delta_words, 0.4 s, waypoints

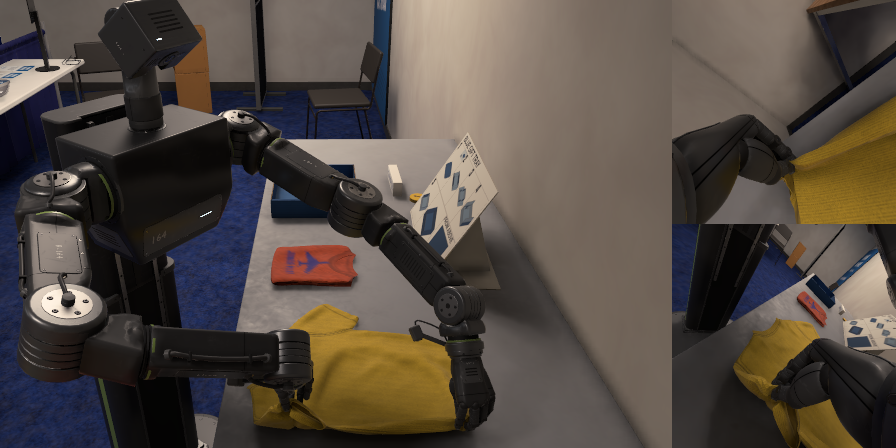R -82 723 737, 0 100 0, -3 0 100, 0, tips 12 32 105, 18 42 105, 4 41 105, -11 38 102, -23 40 92. L 219 765 731, 1 100 -2, -13 2 99, 0, tips 11 -35 104, 18 -41 105, 3 -42 106, -10 -38 102, -24 -40 92. Base. Camera 808, 0 46 89, 100 -1 0

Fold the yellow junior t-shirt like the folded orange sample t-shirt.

R right 8 up 20 away 36 tipaway 0t507539475i498479488m500490494r500501500l500501500 L right 4 up 8 away 11 tipnear 3 open 1t507465477i496522488m502513492r500500500l500500500 B500500500
